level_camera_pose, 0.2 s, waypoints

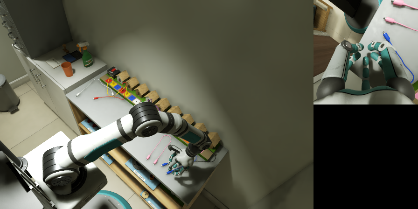R 153 1108 481, -46 87 -19, 80 49 34, 28, tips 0 -22 147, 21 -7 146, 13 18 147, -13 18 146, -21 -7 147. Base. Camera 1203, 4 77 64, 100 -6 0
R538777370454587481580549534028t500500500i500500500m500500500r500500500l500500500 B500500500

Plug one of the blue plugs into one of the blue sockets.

R535784361455587481580549534028l500501500 B500501500
